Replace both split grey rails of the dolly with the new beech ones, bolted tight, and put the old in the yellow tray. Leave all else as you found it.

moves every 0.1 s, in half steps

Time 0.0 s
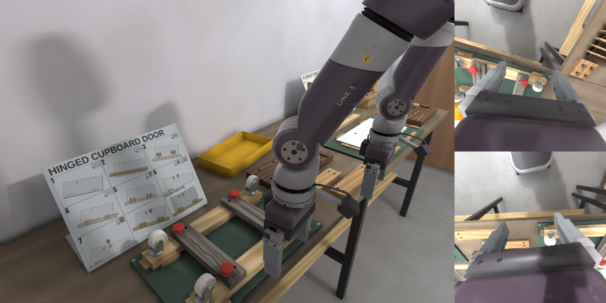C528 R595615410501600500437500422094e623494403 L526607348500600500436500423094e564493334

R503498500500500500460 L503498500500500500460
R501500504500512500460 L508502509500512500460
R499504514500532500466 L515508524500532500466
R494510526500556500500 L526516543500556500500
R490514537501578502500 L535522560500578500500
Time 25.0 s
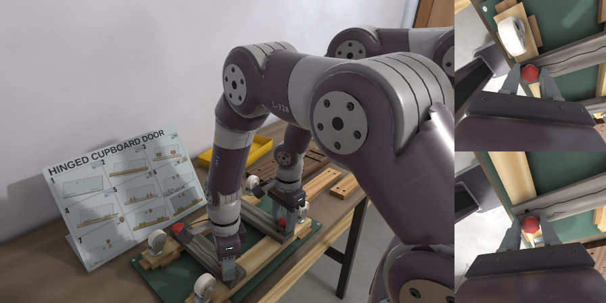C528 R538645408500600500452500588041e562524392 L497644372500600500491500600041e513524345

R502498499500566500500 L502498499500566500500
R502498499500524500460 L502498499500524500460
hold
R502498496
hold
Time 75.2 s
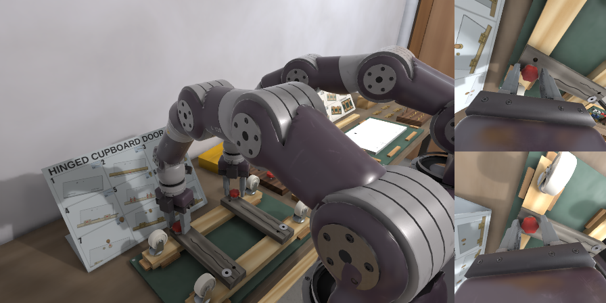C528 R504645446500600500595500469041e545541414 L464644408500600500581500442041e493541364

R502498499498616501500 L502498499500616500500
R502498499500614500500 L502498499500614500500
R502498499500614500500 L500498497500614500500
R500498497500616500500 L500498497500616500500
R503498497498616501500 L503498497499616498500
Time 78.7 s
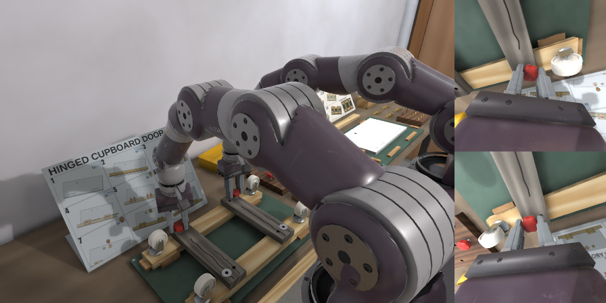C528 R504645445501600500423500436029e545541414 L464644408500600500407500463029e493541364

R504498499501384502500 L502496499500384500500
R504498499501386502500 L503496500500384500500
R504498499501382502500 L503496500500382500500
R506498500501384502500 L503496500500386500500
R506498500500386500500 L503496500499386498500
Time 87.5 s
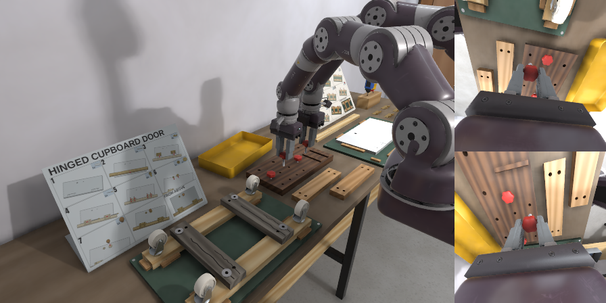C528 R573628496500600500569500427029e605515466 L549627474500600499431501573029e564523424

R500562500 L503562497
R502552499 L503552497
R502536499 L502536499503500500500
R502516496 L500516497
R502504496
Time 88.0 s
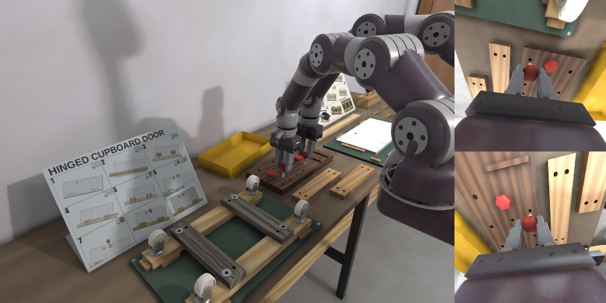C528 R573639496500600500569500427029e603524469 L549638474500600500431500573029e563531427

R500498497 L500498497
hold
hold
hold
R500518500 L503518497
R500538500 L503538497
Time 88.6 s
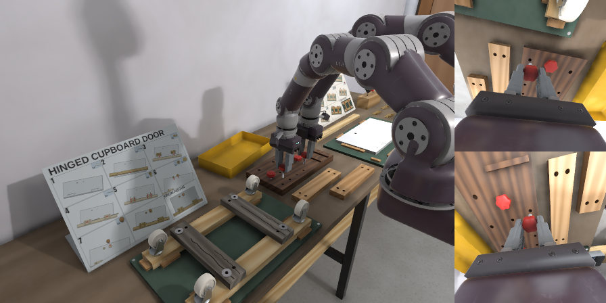C528 R573640496500600500569500427029e602525469 L550639474500600500431500573029e563532427

R500540500 L502540499
R499528498 L500530500
R500512497 L500514497
hold
hold
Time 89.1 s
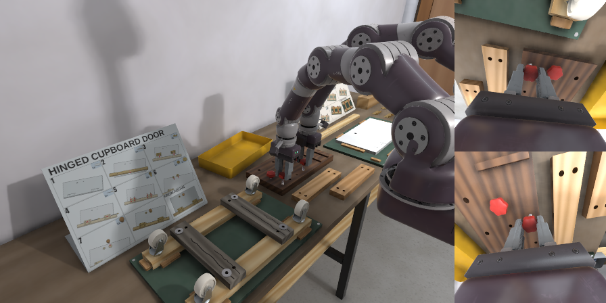C528 R573647496500600500569500427029e601531470 L550646474500600500431500573029e563538428

R500498497
R500500497
R502506499 L500506497
R502510499 L500512497
R500508497 L502508499
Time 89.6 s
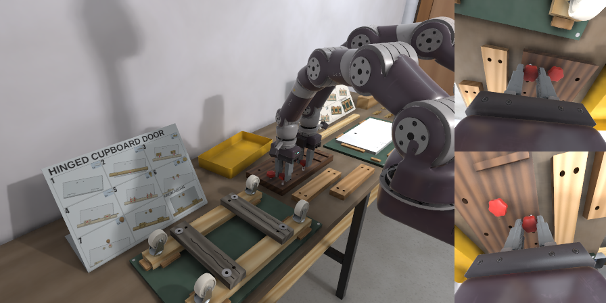C528 R573648497500600500569500427029e601532471 L550648474500600500431500573029e563540428

R500500497500500500514 L502500499500500500514
hold
hold
hold
hold
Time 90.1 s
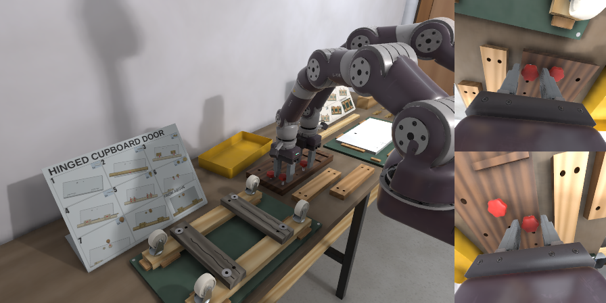C528 R573649496500600500569500427043e601532471 L550648475500600500431500573043e563540429

hold
R500478497 L499474496
R502456490502504499500 L492450494
R515448462502518499500 L462438485
R524452430500534500493 L430440473500496500493
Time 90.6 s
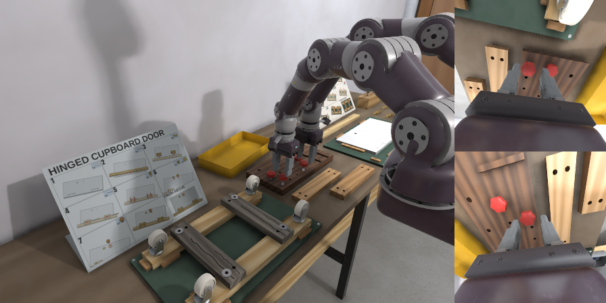C528 R574642493500600500564500423043e602525468 L546640473500600500431500573043e561533426

R529460410500544500500 L407450464500482500500
R533468399499548498500 L397466459500466500500
R534474401497548500500 L394480458498444501500
R533478406497546500500 L400486459498428501500
R527482427497536500500 L422492466498436501500
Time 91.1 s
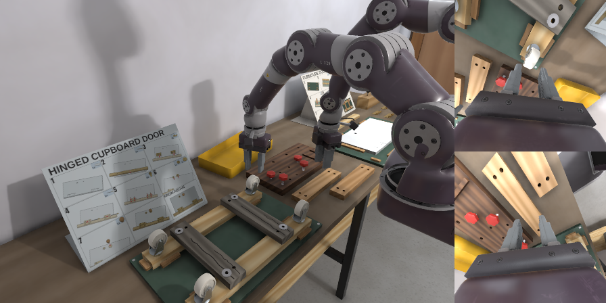C528 R583633469500600501527501404036e605510454 L519631463500600500408500540036e546528418

R518488450497524500500 L448496476498454501500
R511494475499512498500 L474498488500476500500
R505498490499504498500 L493498498501492502500
hold
hold
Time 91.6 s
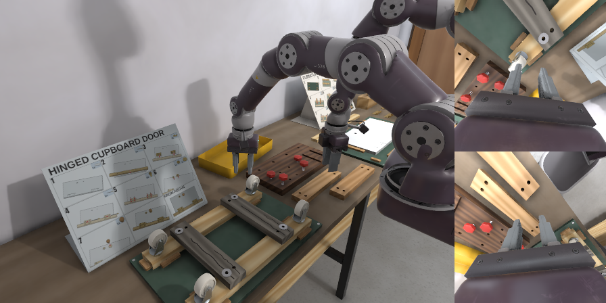C528 R585632462500600500516500401036e605508450 L512631460500600500402500520036e542529416

hold
hold
hold
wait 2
B500503500
B499511500
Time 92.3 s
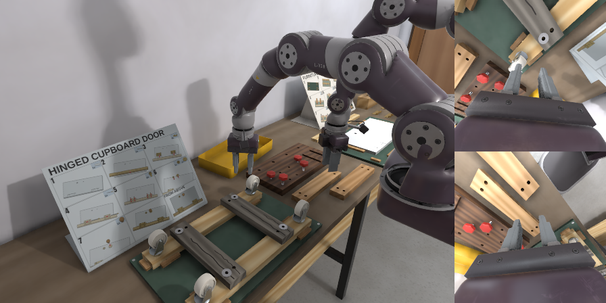C528 R585632462500600500516500401036e605508450 L512631460500600500402500520036e542529416

B498523500
B497535500
B496545500
B495553500
B494560500
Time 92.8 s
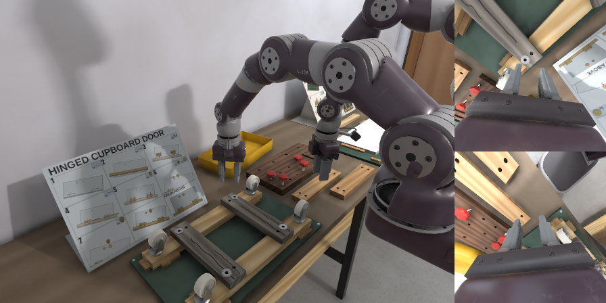C528 R572632447500600500516500401036e591508435 L499631445500600500402500520036e529529401

B494563500
B494565500
B494564500
B494560500
B495553501
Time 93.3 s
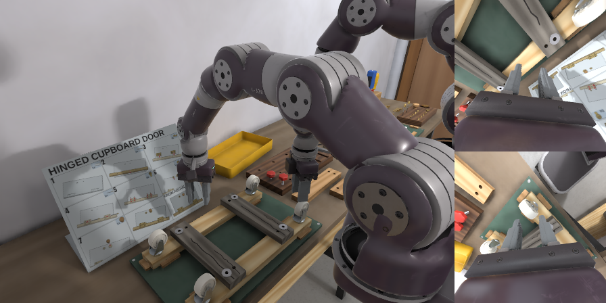C528 R549631421501600500516500401036e569508409 L476631419500600500402500520036e506529375

B496545501
B497535500
L505498503 B498523500
B499512500
hold
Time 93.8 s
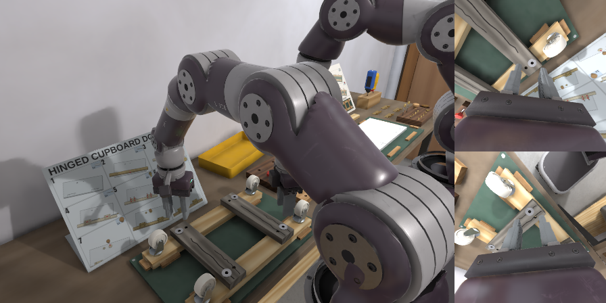C528 R538631408501600500516500401036e558508397 L465631406500600500402500520036e496529363

hold
hold
hold
hold
R500520497 L497520500
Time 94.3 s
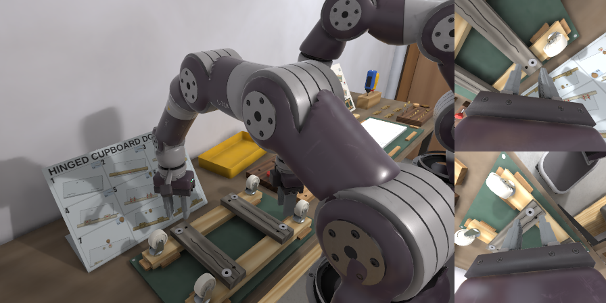C528 R538632409500600500516500401036e558508397 L465631406500600500402500520036e495529363

R502544499 L495542504
R498560501 L495560507500502500500
R498562501501502502500 L495564507
R502550499 L497552503
R503532497 L499532498
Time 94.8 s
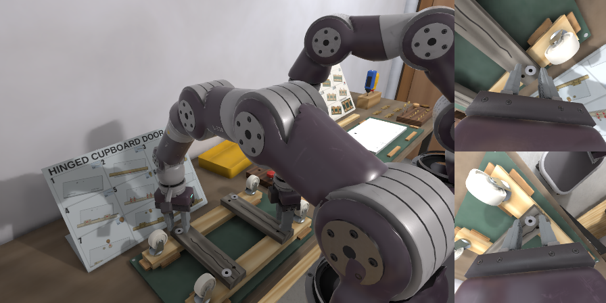C528 R538646409501600500515500401036e552521400 L464646408500600500402500521036e493542365

R503514497 L502514496
hold
hold
R502498499500500500464 L502500499500500500464
hold
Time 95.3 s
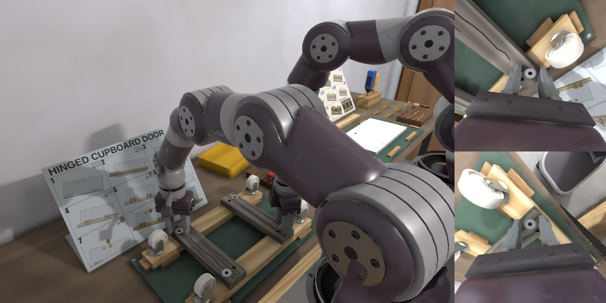C528 R538648409500600500515500401031e552522400 L464647408500600500402500520022e493544365

hold
hold
hold
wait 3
R500500500
hold
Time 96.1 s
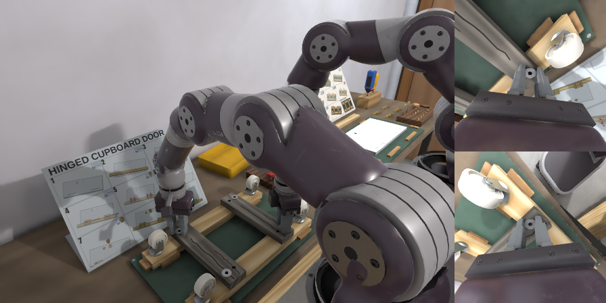C528 R538648409500600500515500401022e552522400 L464647408500600500402500520022e493544365

hold
hold
R497484497 L504484502
R492472491 L512472508
R474476472 L529476525
R457490455 L549490540
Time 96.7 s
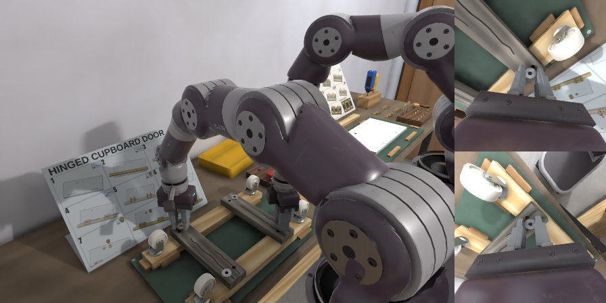C528 R535644406500600501515501401022e551519397 L466644411500600500402500520022e495541366

R442500444 L561498553
R440508441 L562506555
R458524457 L542524538
R482540479 L521540516
R496540493 L508540504
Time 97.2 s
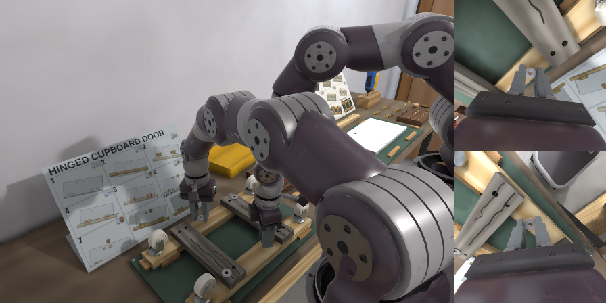C528 R524649395501600501515501401022e544525388 L479649422500600500402500521022e503549372

R502528499 L502528499
R502514499 L500512497
R502502499498500501513 L502502499500500500512
hold
hold
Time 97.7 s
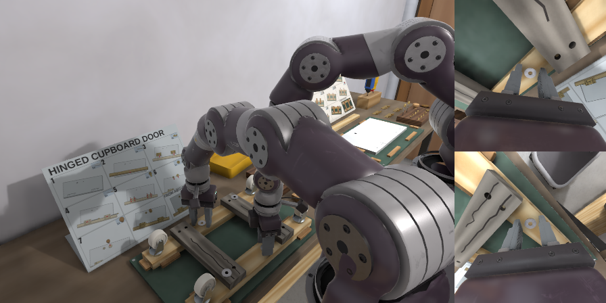C528 R523653395500600500515500401035e543529389 L479653422500600500402500521034e503553372

hold
R502500499
hold
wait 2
R502472499 L502472499
R501446504 L501446492
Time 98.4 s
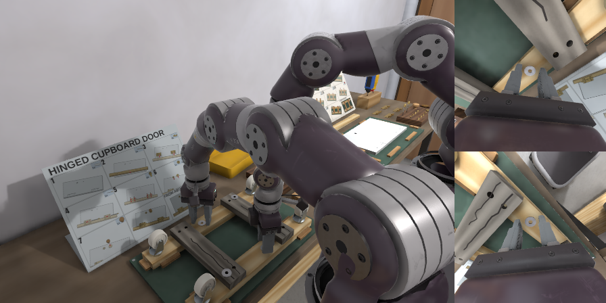C528 R523649395500600500515500401035e543527389 L478649422500600500402500521034e503551372

R497442537 L506440458
R492452575 L514450420
R486466604502500499500 L517466396
R482482615 L521480385
R472490618 L531488382
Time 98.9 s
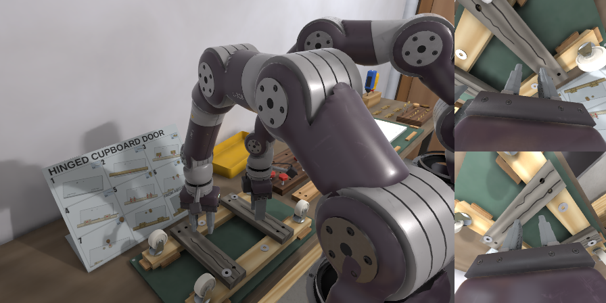C528 R519640418500600499515499401035e548521400 L483640398500600501402499520034e502527364

R460490614 L544490382
R448490606 L556492390
R442492599 L563494397
R449496577 L554496421
R464498551 L539498447
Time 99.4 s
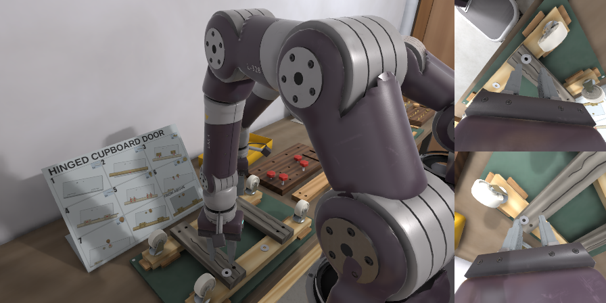C528 R506639443501600499515499401035e547533412 L496638373500600501402499520034e506515355

R482498525 L522500471
hold
R500498500
L502498499
R500502500 L502502499
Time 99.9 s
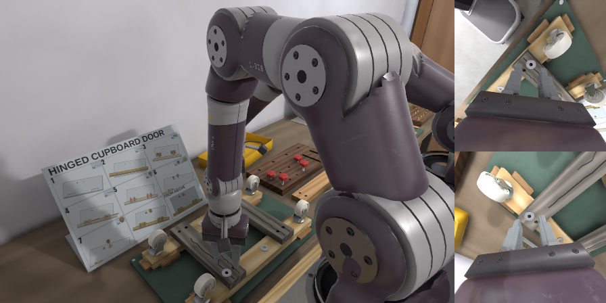C528 R504639445500600500515500401035e546536413 L498638371500600500402500520034e507514354

R500522503 L500520497
R500542503500500503500 L497540497500502500500
R498544501 L497542500
R500532500 L500532500
R502516499 L503516497
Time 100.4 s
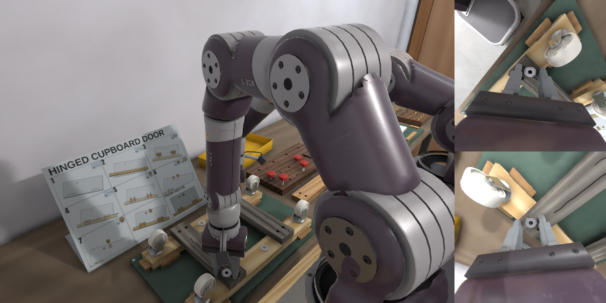C528 R503648446500600500515500401035e546544414 L497648371500600499402500521034e505522357

hold
hold
R502500499
R502500499500500500465 L500500500500500500466
hold
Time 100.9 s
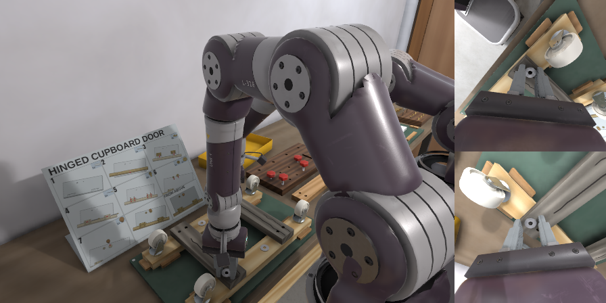C528 R503648446499600500515500401022e545544414 L497647371500600500402500521022e505522357

hold
hold
hold
hold
R499486496 L506484500
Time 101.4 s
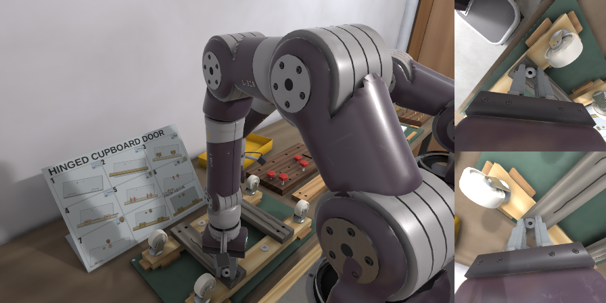C528 R504648446499600500515500401022e545545414 L497647371500600500402500521022e505522357

R491474489 L512472508
R474476472 L529478525
R457488455 L546492539
R441498442 L561500553
R440506441 L563506556
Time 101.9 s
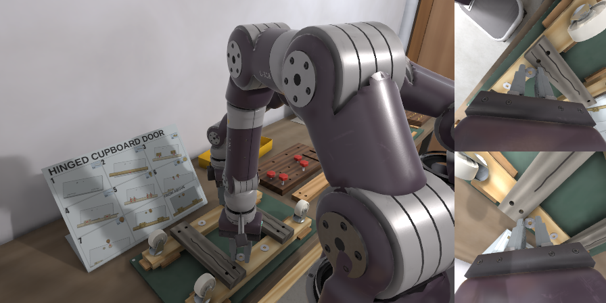C528 R493645436500600500515500401022e541544409 L508644381500600499402500521022e514520361

R458524457 L546524539
R482540479 L523540518
R495540494 L508540504
R500528497 L503528500
R502512499 L502514499
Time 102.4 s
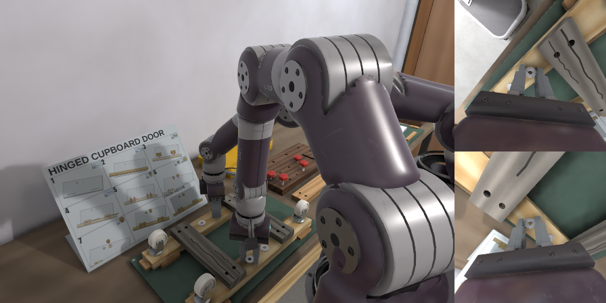C528 R489654431500600500515500401022e538554405 L512653385500600500402500521022e518528366

R502502499500500500513 L500504497501500502513
R502498499
L502498499
hold
hold
hold
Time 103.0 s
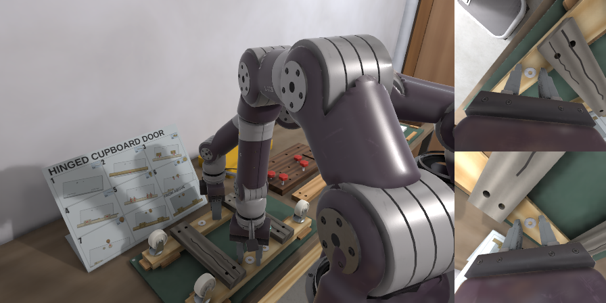C528 R489654432500600500515500401035e538555405 L512653385500600500402500521035e518529367

R503476497 L502478499
R507456496501504502500 L497456500500496500500
R526444491500524500500 L475446505500476500500
R551446486499546498533 L451448510500452500533
R577460482500570500500 L426462515499430498500
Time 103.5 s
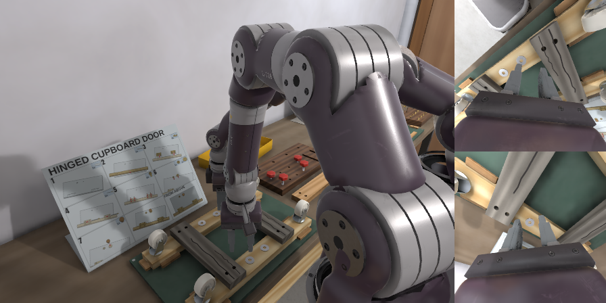C528 R496642430499600500491500400050e540540405 L505641387500600501400500496050e515520363

R594480478499586498500 L409482519499416498500
R600492479499590498500 L405492520500410500500
R595500480499586498500 L409500519501416502500
R570520483499562498500 L437520512500440503500
R536540490499532498500 L468542506500468503500
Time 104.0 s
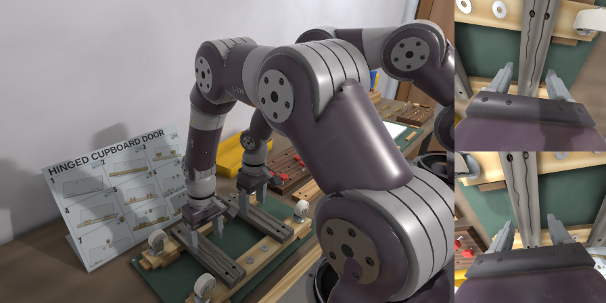C528 R518644425499600501430500429068e548526405 L484643391501600500425501434068e502524361

R516546497499512498500 L487546503501488502500
R506538500 L497540500
R502520499 L502522499
R500504497500500500460 L503506497501502502460
R503498497500500500460 L503498497500500500460
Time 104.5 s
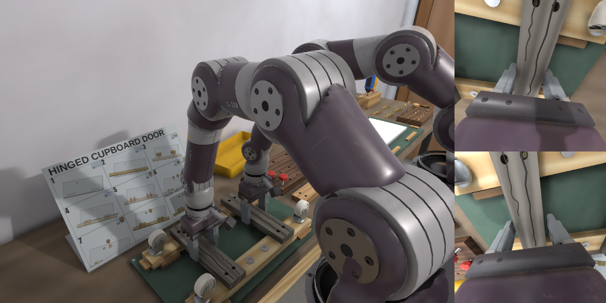C528 R519651425500600500427500431054e547532407 L483650392500600501427501432054e500532362

R503498497500500500460 L503498497500500500460
R502498499500500500490 L502498499500500500490
R502498499500500500490 L502498499500500500490
R502498499500500500490 L502498499500500500490
hold
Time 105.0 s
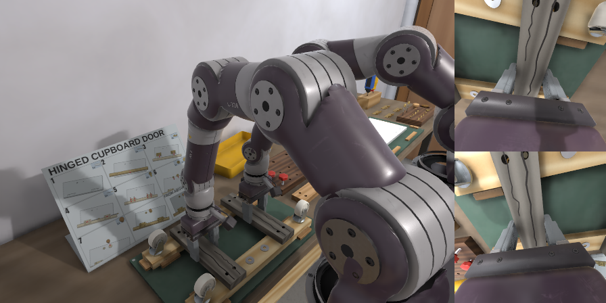C528 R519651425500600500427500431054e547532407 L483650392501600501427501432054e500532362

hold
hold
hold
R502482499 L502482499
R502464499 L502464499
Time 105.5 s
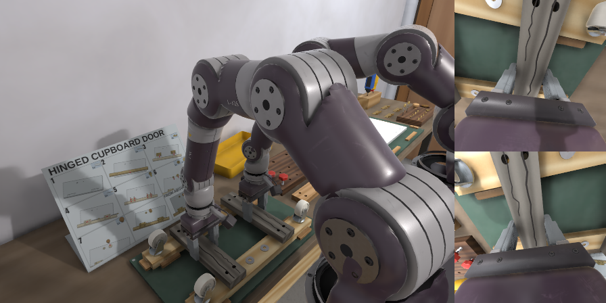C528 R519649425500600500427500431054e547531406 L483648392500600501427501432054e500531362

R502446499 L502448499
R502434499500498500500 L500436497500502500500
R497418503500486500500 L496418493500510500500
R494412508500470500500 L493412485498524501500
R483442517502442499500 L483438467498554501500
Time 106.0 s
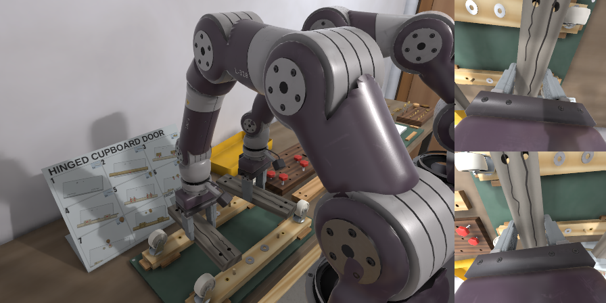C528 R518630427500600500440500420054e552517404 L481629389500600501418500443054e503516357

R469482526503418500500 L473476447499580498500
R445500534505406503500 L462496427499590498500
R423502536511404507500 L458500413500592500500
R409502535515404508500 L457496403498590501500
R403500534519406510500 L460496397498584501500
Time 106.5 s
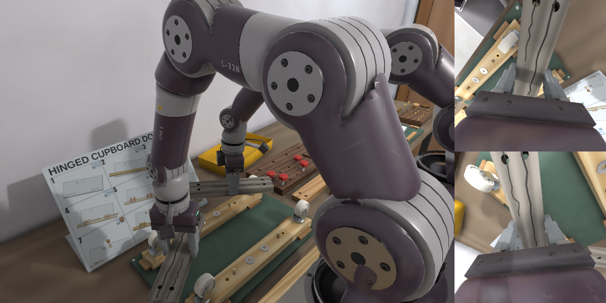C528 R499630436494600505524507403054e547524406 L471628368501600501403501523054e495510345

R401500534521406509500 L462496399498582501500
R405502533521412506500 L464498405498578501500
R424500528518430506500 L471498428498562501500
R450498518514454504500 L483498452498540501500
R476498509508476504500 L492496475498520501500
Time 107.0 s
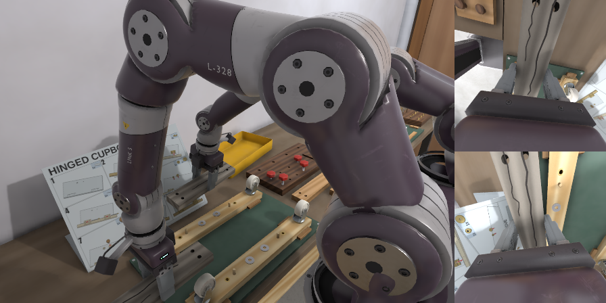C528 R478631442485598512576520439054e540538406 L463628348501600500430500572054e489508333

hold
R503496500
hold
B499500500
B493495500
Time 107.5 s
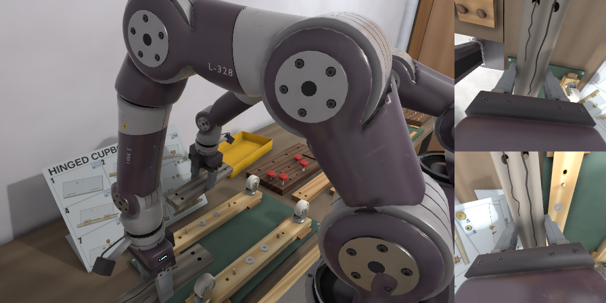C528 R478632443484598513577521440054e540539406 L463628348501600499431501572054e488508332

L503496497 B481487499
B468479499
B459472499
B455469499
B456470498
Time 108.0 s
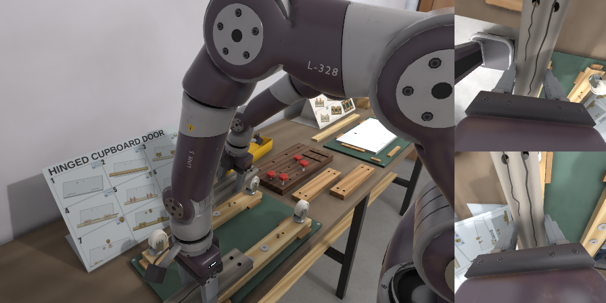C528 R503631438483598513577521439054e561538402 L487627343500600500431500573054e509507328

B462475498
B472481499
B485490500
B498496500
B507495500
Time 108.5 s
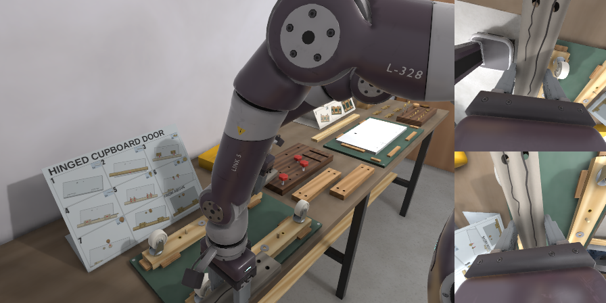C528 R514631436483598513576521439054e575539399 L498628341500600500431500573054e523508325

B515489500
B522483500
B529478500
B535473500
B540469500
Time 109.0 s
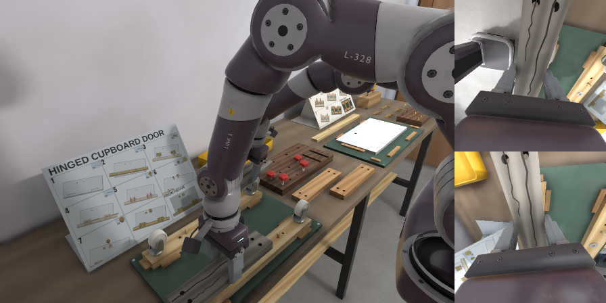C528 R512631455484598513576521439054e574539415 L496628360500600499431501573054e522508342

B545466499
B550463499
B551461500
B554458500
B556457500
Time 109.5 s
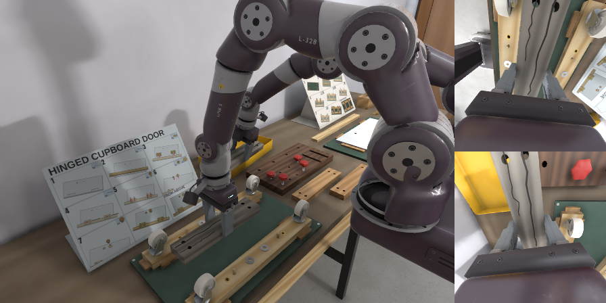C528 R509631490484598513576521439054e570539449 L492628395500600500431501573054e518508375

B555458500
B554459499
B553460499
B550462500
B545465500
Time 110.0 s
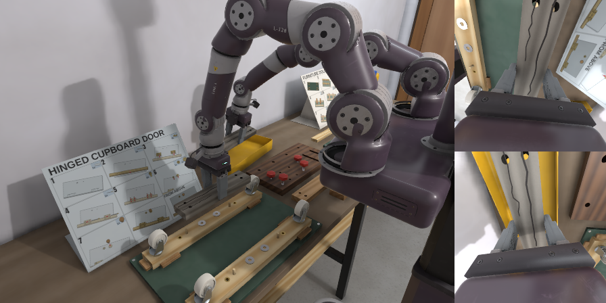C528 R505632525484598513576521439054e567539485 L489628431501600499431501573054e515508411

B540468500
B536472500
B530478500
B523483499
B515488500
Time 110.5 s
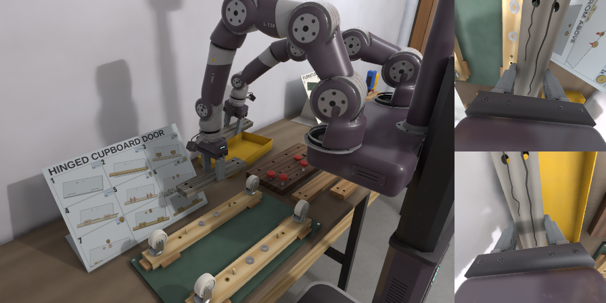C528 R503632546484598513576521439054e565538507 L487628452500600499432501573054e513508434

B508493500
hold
hold
hold
hold
